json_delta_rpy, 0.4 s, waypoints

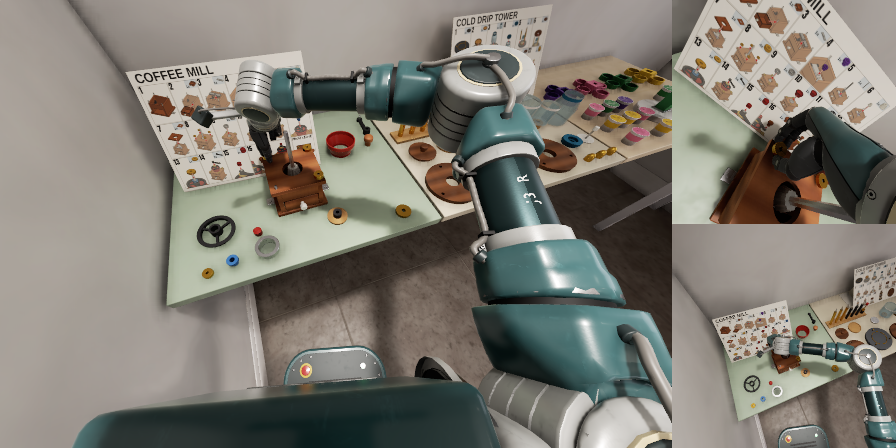R 605 141 123, -1 -1 -100, 95 32 -1, 17, tips 15 29 124, 25 61 125, 7 61 125, -11 43 56, -22 42 51. Base. Camera 124 -7 514, 54 -4 -84, -7 -100 0

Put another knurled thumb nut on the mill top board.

{"arm": {"position": {"x": 0.2, "y": 0.4, "z": -0.3}, "rotation": {"roll": -0.3, "pitch": -0.4, "yaw": -11.7}, "grip": 0.02, "thumb": {"thumb_x": 3.9, "thumb_y": 16.3, "thumb_z": -5.0}, "index": {"index_x": -2.1, "index_y": -9.4, "index_z": -2.2}, "middle": {"middle_x": -1.0, "middle_y": -5.4, "middle_z": -2.0}, "ring": {"ring_x": -0.2, "ring_y": 0.3, "ring_z": -0.1}, "little": {"little_x": 0.8, "little_y": -0.8, "little_z": 0.5}}, "base": {"forward": 0.1, "left": 0.0, "turn_left": 0.0}}
